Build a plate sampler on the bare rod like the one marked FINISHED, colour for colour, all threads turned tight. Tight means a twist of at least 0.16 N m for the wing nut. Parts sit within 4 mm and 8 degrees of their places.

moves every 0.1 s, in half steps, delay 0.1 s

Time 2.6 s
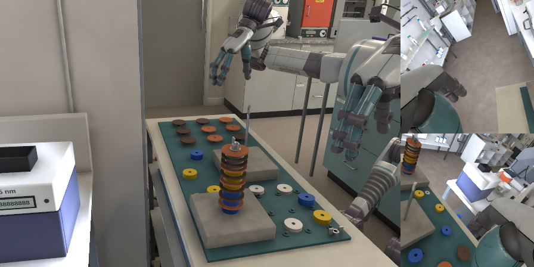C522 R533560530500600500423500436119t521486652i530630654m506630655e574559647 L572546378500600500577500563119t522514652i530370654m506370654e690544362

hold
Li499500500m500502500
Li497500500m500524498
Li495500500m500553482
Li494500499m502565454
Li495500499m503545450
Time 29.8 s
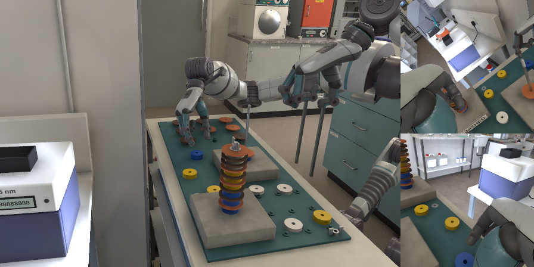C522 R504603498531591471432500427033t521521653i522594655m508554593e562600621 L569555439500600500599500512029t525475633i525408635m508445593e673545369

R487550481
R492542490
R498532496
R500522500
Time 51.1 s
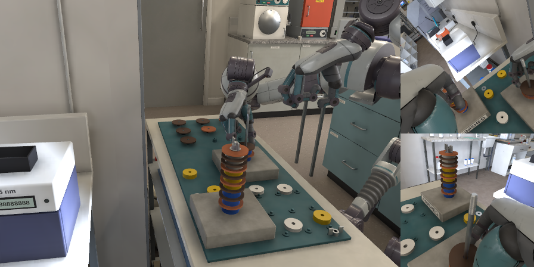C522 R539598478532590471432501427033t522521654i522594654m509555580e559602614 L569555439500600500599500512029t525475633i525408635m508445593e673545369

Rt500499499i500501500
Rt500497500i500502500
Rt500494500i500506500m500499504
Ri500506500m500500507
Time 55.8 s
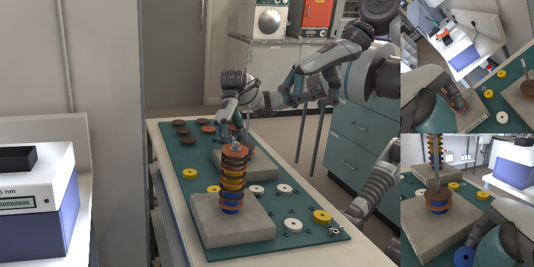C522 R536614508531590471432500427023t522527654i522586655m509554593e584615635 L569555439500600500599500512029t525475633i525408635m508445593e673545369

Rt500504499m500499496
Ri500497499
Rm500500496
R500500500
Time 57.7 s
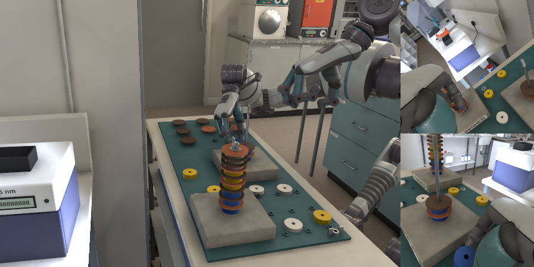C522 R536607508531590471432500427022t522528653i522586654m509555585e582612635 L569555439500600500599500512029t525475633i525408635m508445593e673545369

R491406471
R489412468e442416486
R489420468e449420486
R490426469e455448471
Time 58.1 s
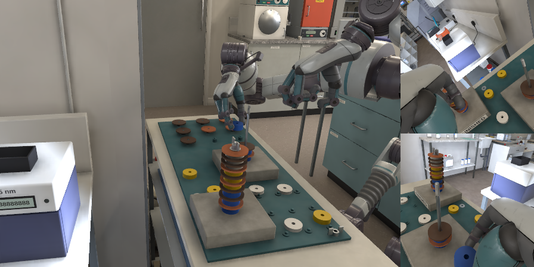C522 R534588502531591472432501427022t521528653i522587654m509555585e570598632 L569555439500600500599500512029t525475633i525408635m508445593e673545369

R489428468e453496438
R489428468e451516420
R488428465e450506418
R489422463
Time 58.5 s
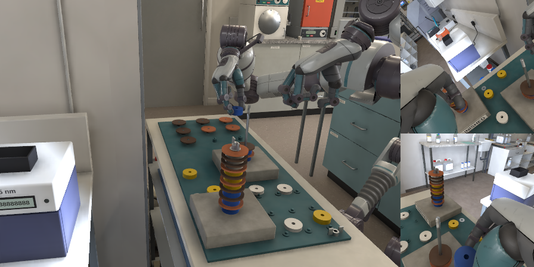C522 R532573496531590471432500427022t521528653i522587654m509555585e560593621 L569555439500600500599500512029t525475633i525408635m508445593e673544369

R491418460
R505434457
R520464453
R521492463
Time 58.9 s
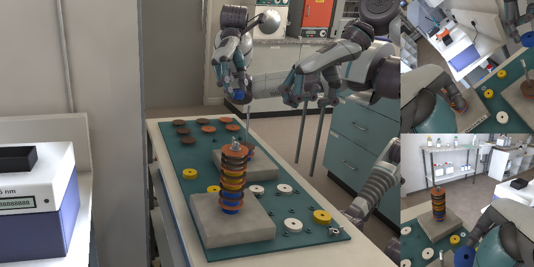C522 R532559487531591471432500427022t521528653i522587654m509555585e550589606 L569555439500600500599500512029t525475633i525408635m508445593e673545369

R509504480499500502500
R499510494
R497510498
R497508498
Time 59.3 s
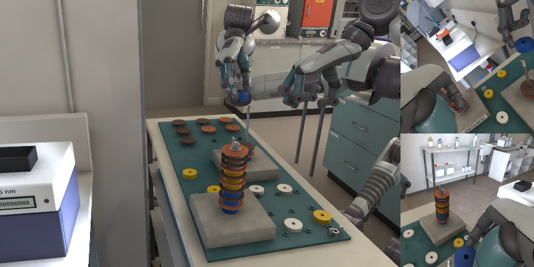C522 R533560483531591471432500427022t521528653i522587654m509555585e548590601 L569555439500600500599500512029t525475633i525408635m508445593e673545369

hold
hold
hold
R512498494
R522498486
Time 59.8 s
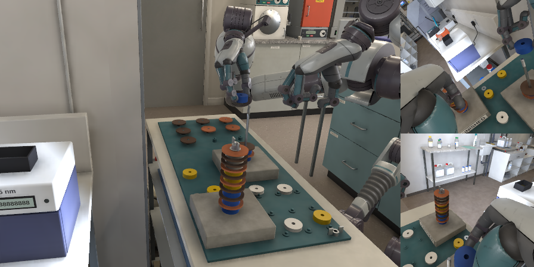C522 R533560483531591471432500427022t521528653i522587654m509555585e548590601 L569555439500600500599500512029t525475633i525408635m508445593e673545369

R528496481
R527496482
R519498487
R510500492
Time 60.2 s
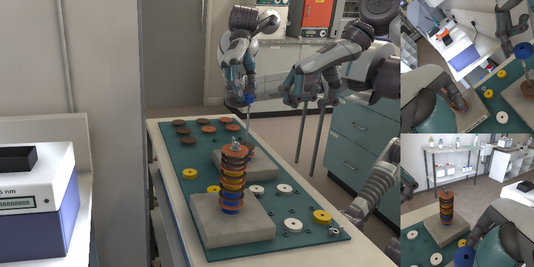C522 R538560479531591471432500427022t521528653i522587654m509555585e547590598 L569555439500600500599500512029t525475633i525408635m508445593e673545369

R503504495
R501506496
R498508496
R498508496
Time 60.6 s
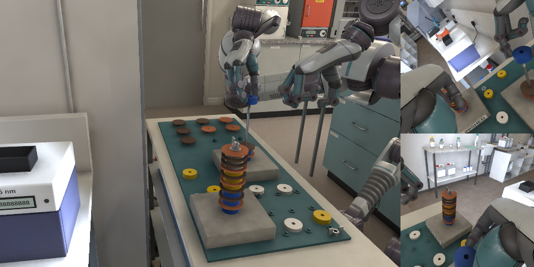C522 R539560478531591471432500427022t521528653i522587654m509555585e547590597 L569555439500600500599500512029t525475633i525408635m508445593e673545369

R498510496
R500510497
hold
hold
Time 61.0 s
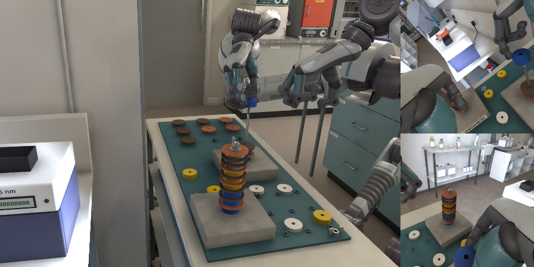C522 R539562478531591471432500427022t521528653i522587654m509555585e547591597 L569555439500600500599500512029t525475633i525408635m508445593e673545369

hold
R500504500
R499512502
R499532502
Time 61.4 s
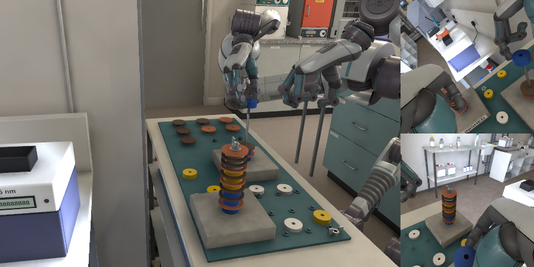C522 R539563478531591471432500427022t521528653i522587654m509555585e547592597 L569555439500600500599500512029t525475633i525408635m508445593e673545369

R500552500
R500570500
R500576500
R500578500
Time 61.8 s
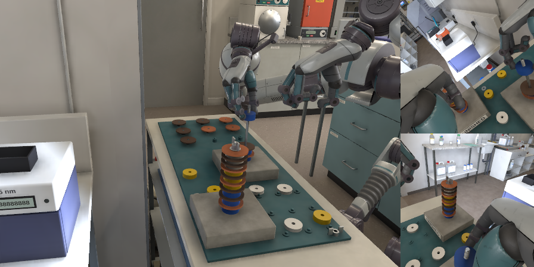C522 R539574478531591471432500427022t521528653i522587654m509555585e551596602 L569555439500600500599500512029t525475633i525408635m508445593e673545369

R500576500
R500568500
R500558500
R500542500
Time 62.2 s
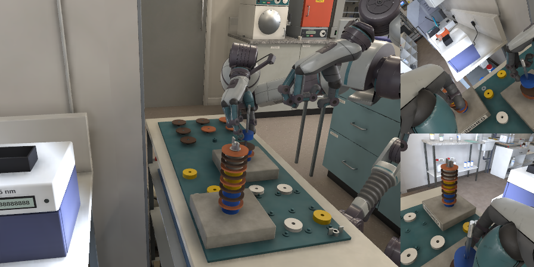C522 R539589478531591471432500427022t521528653i522587654m509555585e556602608 L569555439500600500599500512029t525475633i525408635m508445593e673545369

R500528500t500502500i500498500
R500512500t500501500i500499500
Rt500499500i500501500
hold
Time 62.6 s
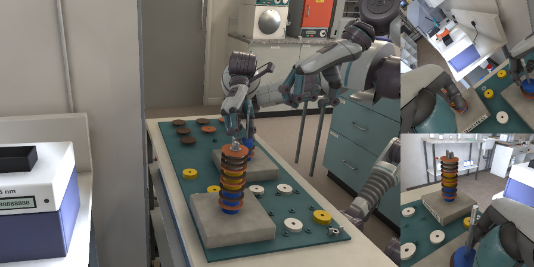C522 R539594478531591471432500427024t521526653i522588655m509555585e558604611 L569555439500600500599500512029t525475633i525408635m508445593e673545369

Rt500499500i500501500
Rt500499500i500501500
Rt500497500i499503500
Rt500495500i499506500m500500502
Rm500500505
Rm500500506
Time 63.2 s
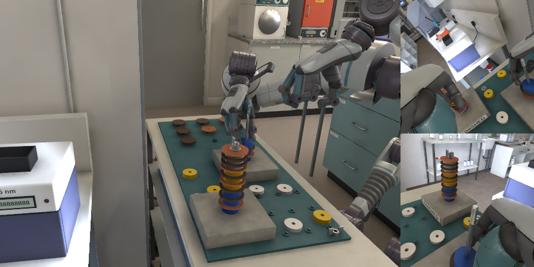C522 R539594478531591471432500427030t521523653i522593655m509555587e558604611 L569555439500600500599500512029t525475633i525408635m508445593e673545369

hold
Rm500500502
Rm500500501
hold
Rm500500501
hold
R496500502
R486494512
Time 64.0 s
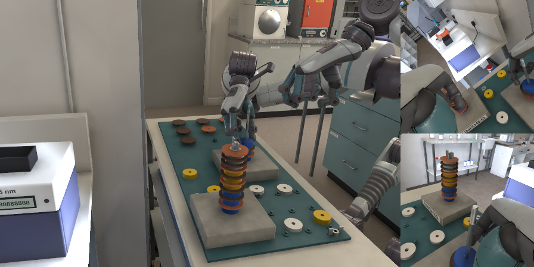C522 R539594478531591471432500427032t521521653i521594655m509554593e558604611 L569555439500600500599500512029t525475633i525408635m508445593e673545369

R469488527
R450486548
R435490565t500499500i500502500
R426500578t500495500i500505500
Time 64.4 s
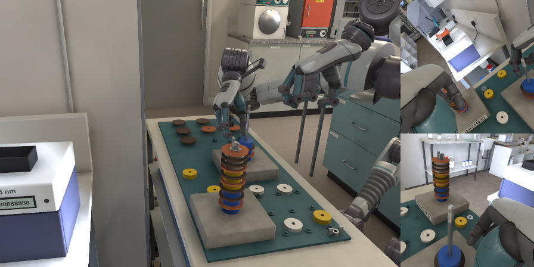C522 R532592485531591471432500427033t521521653i521594655m509554593e559601615 L569555439500600500599500512029t525475633i525408635m508445593e673545369

R423506583t500493500i500507500e527480556
R424512584
R427514583
R426514585
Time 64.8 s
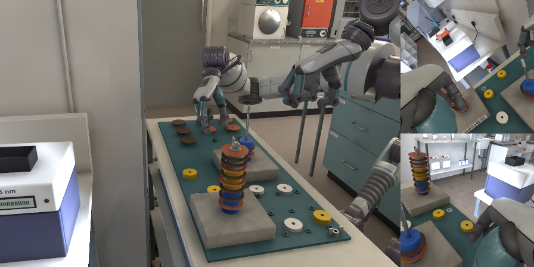C522 R516593502531590471432499427042t521515653i521601655m509554593e565597626 L569555439500600500599500512029t525475633i525408635m508445593e673545369

R426516585
R427520583
R432528577
R451542556
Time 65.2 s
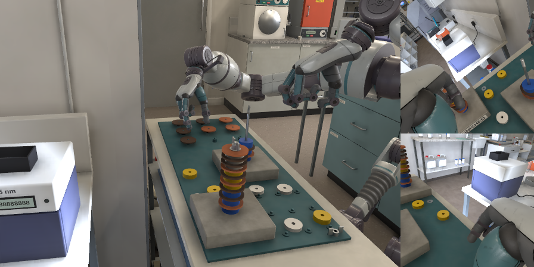C522 R501597519531590470432499427043t521514653i521602655m509554593e569595633 L569555439500600500599500512029t525475633i525408635m508445593e673545369

R474550530
R490538510
hold
hold
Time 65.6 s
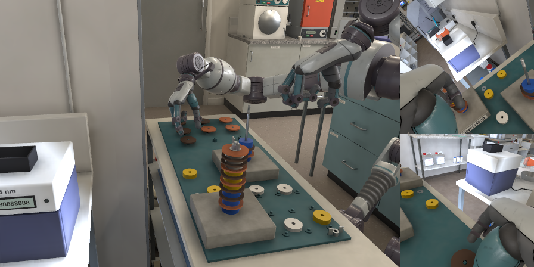C522 R496605525531590470432499427043t521514653i521602655m509554593e572598634 L569555439500600500599500512029t525475633i525408635m508445593e673545369

hold
hold
R496518492
R490534486
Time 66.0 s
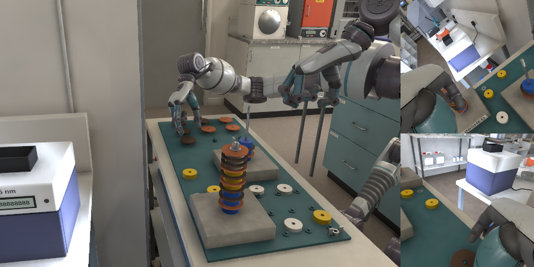C522 R496605525531591471432499427043t521514653i521602655m509554593e572598634 L569555439500600500599500512029t525475633i525408635m508445593e673545369

R490542486
R493536493
R497528498
R500518500
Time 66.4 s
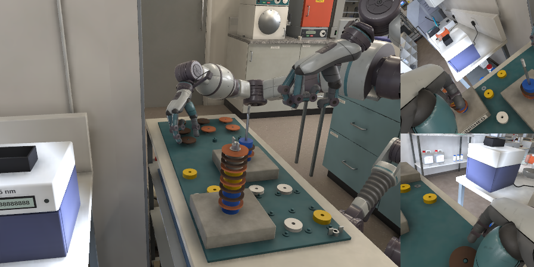C522 R495612523531591471432500427043t521514653i521602655m509554593e572601632 L569555439500600500599500512029t525475633i525408635m508445593e673545369

R500510500
hold
hold
Rt500504500i500498500
Rt500507500i500495500
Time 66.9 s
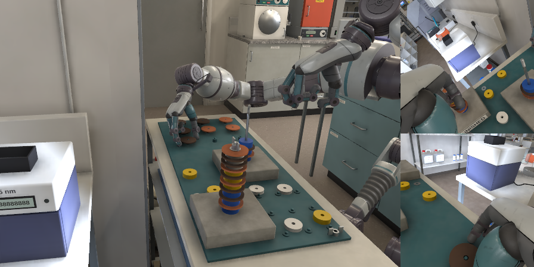C522 R495614523531591471432500427042t521515653i521601655m509554593e572602632 L569555439500600500599500512029t525475633i525408635m508445593e673545369

hold
Rt500505500i500495500
Rt500504500i500495500
Ri500495500
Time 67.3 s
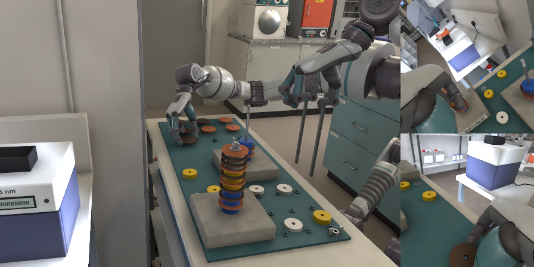C522 R495614523531591471432500427034t521520653i521596655m509554593e572602632 L569555439500600500599500512029t525475633i525408635m508445593e673545369

Rt500499500i501495500
Rt500502500i500497500
Rt500506499i500495499m500500496
R500500500
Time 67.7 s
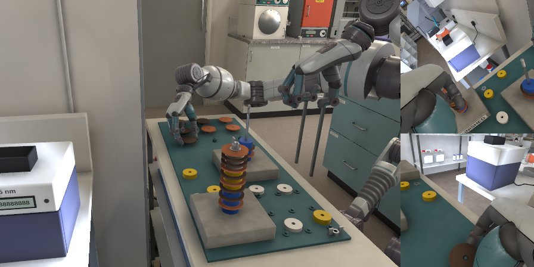C522 R495614523531591471432500427033t521520653i522593655m509554593e572602632 L569555439500600500599500512029t525475633i525408635m508445593e673545369

Rt501508499i501494499m500500496
Rm500500496
Rm500500496
Rm500500496
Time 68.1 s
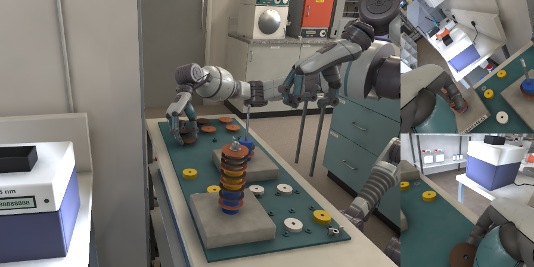C522 R495614523531591471432500427031t522522653i522593655m509555587e572602632 L569555439500600500599500512029t525475633i525408635m508445593e673545369

hold
Rm500500497
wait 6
R500498500
R500486500
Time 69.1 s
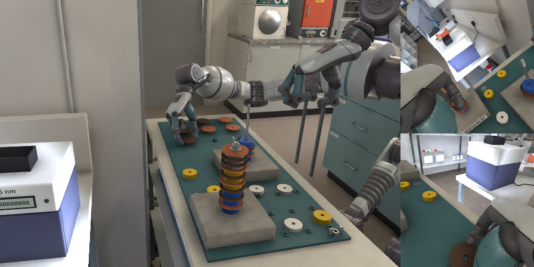C522 R495614523531591471432500427031t522522653i522593655m509555582e572602632 L569555439500600500599500512029t525475633i525408635m508445593e673545369

R501470498
R506444495
R514424488
R532412471
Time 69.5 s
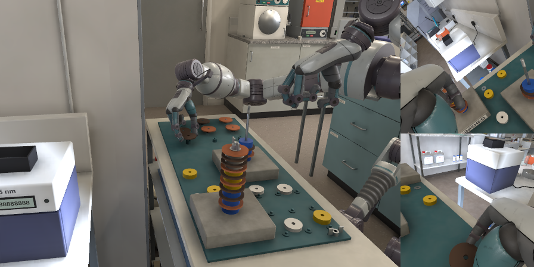C522 R495609522531591471432500427031t522522653i522593655m509555582e571599632 L569555439500600500599500512029t525475633i525408635m508445593e673545369

R548414456
R559418444
R561420440e471480472
R564422440
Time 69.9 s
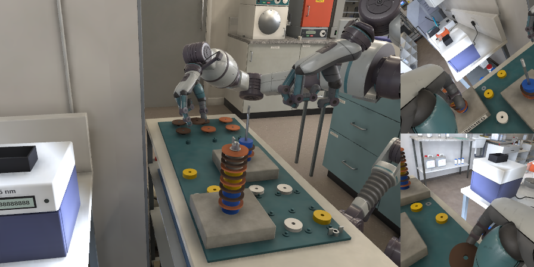C522 R503591514530591471432500427031t522522653i522593655m509555582e566592631 L569555439500600500599500512029t525475633i525408635m508445593e673545369

R564422440
R564422440
R562422439
R564424437
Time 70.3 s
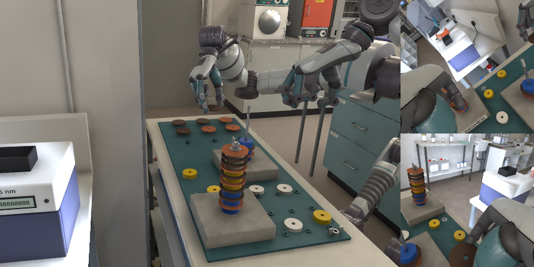C522 R516575502530591471432500427031t522522653i522593655m509555582e559589623 L569555439500600500599500512029t525475633i525408635m508445593e673545369

R562430439
R557454442
R550480450
R528500466
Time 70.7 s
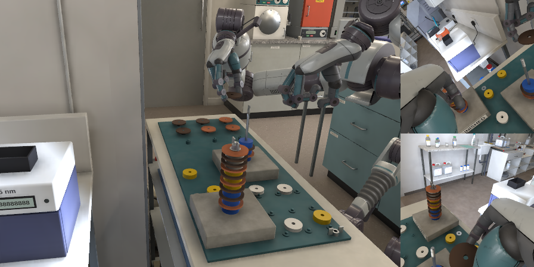C522 R529561489530591471432500427031t522522653i522593655m509555582e551587609 L569555439500600500599500512029t525475633i525408635m508445593e673545369

R508508486
R496512495
R497510498
R497506498
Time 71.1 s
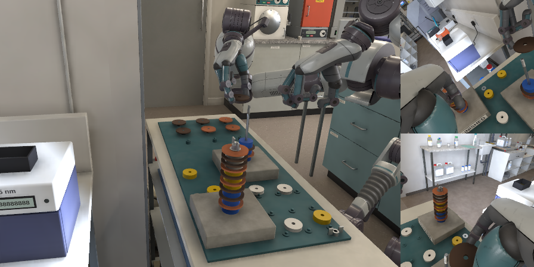C522 R532562485531591471432500427031t522522653i522593655m509555582e550588606 L569555439500600500599500512029t525475633i525408635m508445593e673545369

hold
hold
hold
R513500492
R527500482
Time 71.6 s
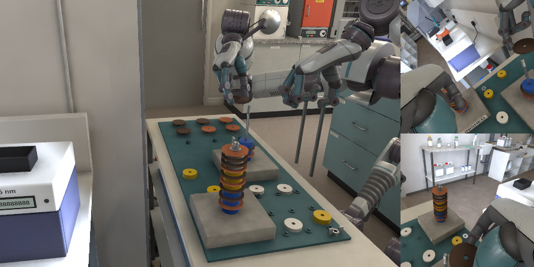C522 R532563484531591471432500427031t522522653i522593655m509555582e550588606 L569555439500600500599500512029t525475633i525408635m508445593e673545369

R535500478
R532498479
R523498484
R511500491
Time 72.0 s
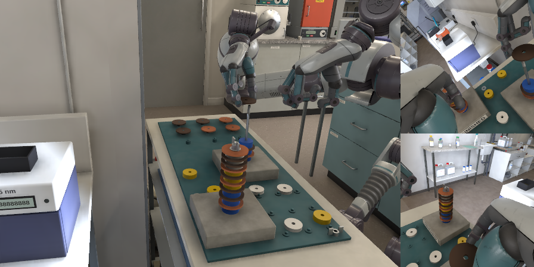C522 R537563480530591471432500427031t522522653i522593655m509555582e549589603 L569555439500600500599500512029t525475633i525408635m508445593e673545369

R503504495
R501508496498500499500
R499510494
R498508496
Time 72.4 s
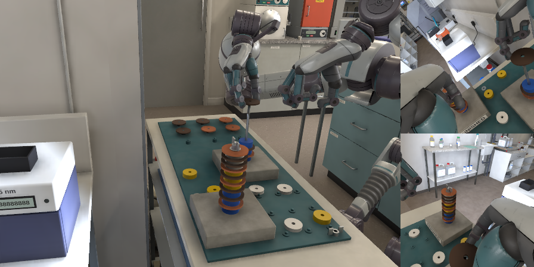C522 R539564479531590471432500427031t522522653i522593655m509555582e548590601 L569555439500600500599500512029t525475633i525408635m508445593e673545369

R498506496
R500506497
hold
R500502500
